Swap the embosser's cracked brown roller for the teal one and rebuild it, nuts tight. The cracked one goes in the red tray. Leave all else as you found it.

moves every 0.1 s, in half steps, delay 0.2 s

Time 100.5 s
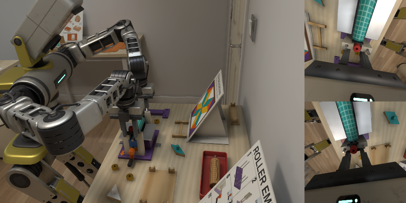C529 R468634430500600500598500481029e441578363 L477639474500600500402500519029e461568543

L500500500500500500512
hold
hold
L500498500
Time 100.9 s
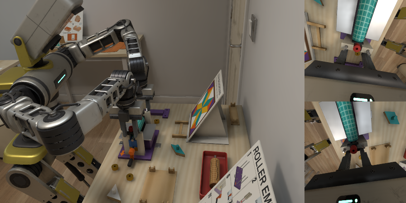C529 R468634430500600500598500481029e441578363 L477640474500600500402500519041e461568542

L500486500
L500468500
L500450500
L500442500500500500505
L502454502500492500500
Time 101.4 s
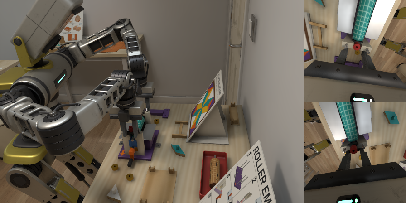C529 R468634430500600500598500481029e441578363 L477635474500600500402500519041e460565543

L503474510500480500500
L506498530502454500500e487486523
L511516549502430500500e484490535
L516534565500414500500e483502549
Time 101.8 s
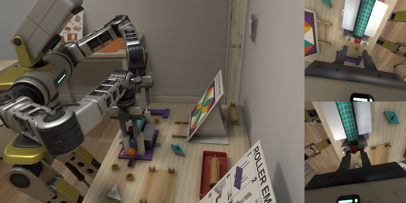C529 R468634430500600500598500481029e441578363 L477627475500600499401500512046e459562544

L521546577498404500500e481512557
L519552581500400500500e479516557
L519552581500402500500e479518551
L519550577500408500500e479516547
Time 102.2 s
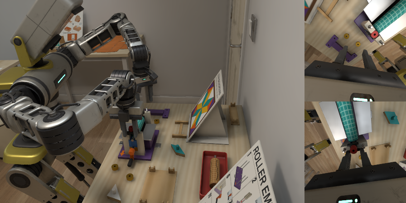C529 R468634430500600500598500481029e441578363 L480633488500600500412500452046e455562554

L516546569500418500500e482516539
L511534551500438500500e488514527
L508522532500460500500e491508517
L505510516500480500500
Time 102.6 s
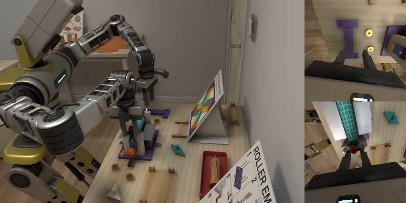C529 R468634430500600500598500481029e441578363 L484645506500600500468500405046e450567566

hold
hold
hold
R500504500 L498516500
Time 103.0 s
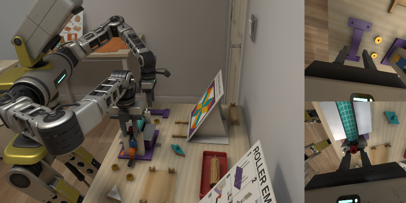C529 R468634430500600500598500481029e441578363 L485647509500600499481500402046e449567567

R500510498 L498534500
R500518498e500498502 L498548500
R500524500e500500500 L498554498502502500500
R500522500e502508502 L498546500e512534497
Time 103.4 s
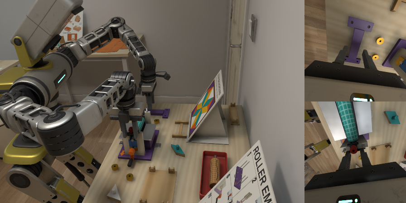C529 R468636430500600500598500481029e441579363 L485654509500600500481500402046e451570566

R500518500 L500532500500500500500e504534508
R500510502 L500516500
R500504500500500500515 L500504500500500500460
R500502500500500500512 L500500500500500500460
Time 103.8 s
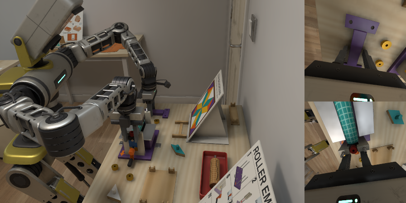C529 R468640430500600500598500481029e441580363 L485661509500600500481500402046e452576566

L500500500500500500463
hold
R500498500
R500484500
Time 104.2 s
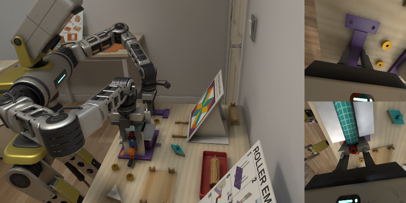C529 R468640430500600500598500481041e441580363 L485661509500600500480500402031e452576566

R500468500 L500498500
R502452500 L500484500
R500442498500500500495 L500466500500502500500
R498452496 L500438500500516500500
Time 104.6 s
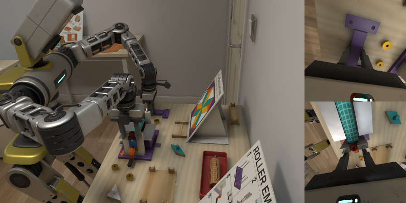C529 R468634430500600500598500481041e441577363 L485660509500600500480500402031e452575566

R497476488 L500416500500532500500
R498504472 L502404498500542500500e480460509
R495526456 L500402496500546500500e482460503
R493546440 L497402482500552500500e490464495
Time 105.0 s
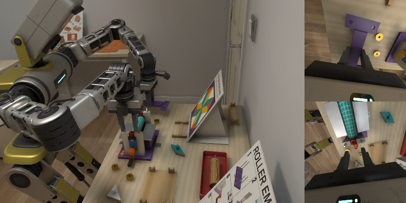C529 R468627428500600500598500481036e439575363 L485646509500600500465500406031e450571568

R494558430 L492410466500556500500e499466482
R494560430 L489430443500560500500e514470463
R492554436 L483452423500560500500e525478448
R495540454 L481476409500554500500e532484436
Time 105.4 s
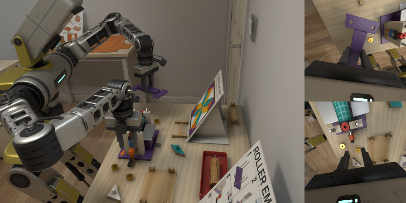C529 R467638415500600500598500481036e431580354 L483626504500600500431500428031e447563567

R498526470 L480492403500550500500e534490428
R499512486 L480498401500548500500e534494422
L478498401500548500500e529498420
L478500401498546500500e525502418
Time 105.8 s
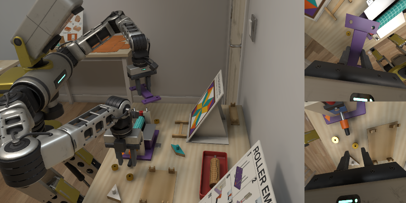C529 R466646406500600500598500481036e423585348 L479622481500600501406500466031e456559549

L478502403498546500500e521504417
L479504407498546500500e517508419
L481506417500544500500e512512425
L489512443500534500500e507512448
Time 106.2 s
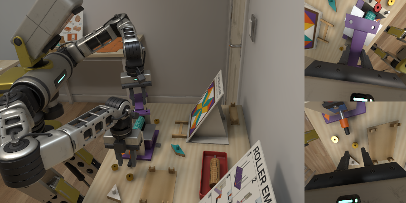C529 R466645406500600500598500481036e423585348 L475622463500600500400500497031e460560535

L494514468498522498500
L499510488498510498500
R500500500
hold
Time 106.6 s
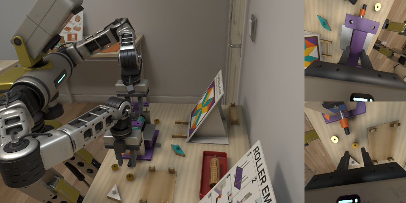C529 R466645406500600500598500481036e423585348 L473625452500600500402500519031e462562523

hold
L498506502
L498514502
L500518502
L500514502
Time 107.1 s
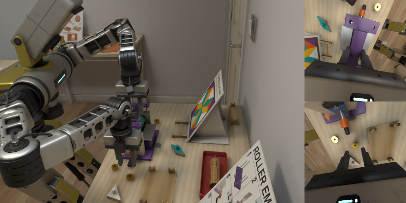C529 R466645406500600500598500481036e423585348 L472626452500600500402500519031e462563523

L500508502
L500502500
hold
hold
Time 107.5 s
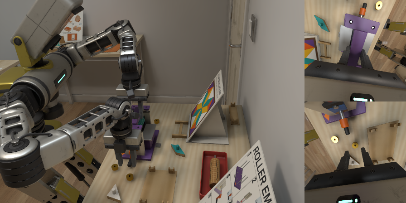C529 R466645406500600500598500481036e423585348 L473629452500600500402500519031e463564523

L500506500
L500514500
L498516500
L500512500
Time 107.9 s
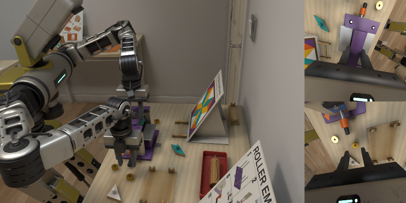C529 R466645406500600500598500481036e423585348 L473631452500600500402500519031e463565523

L500506500
L500502500500500500515
hold
hold
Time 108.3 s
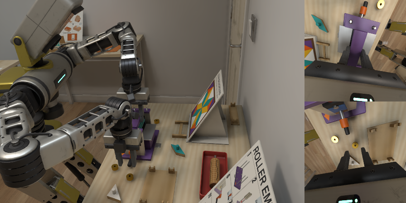C529 R466645406500600500598500481036e423585348 L473633452500600500402500519043e463566523

hold
L500498500
L500484500
L500468502500500500490
L501460510
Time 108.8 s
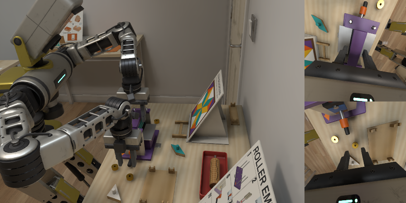C529 R466645406500600500598500481036e423585348 L472632452500600500402500519046e463566523

L501460524e491478523
L501474552e489480551
L503492580e490492577
L504508596e487502591
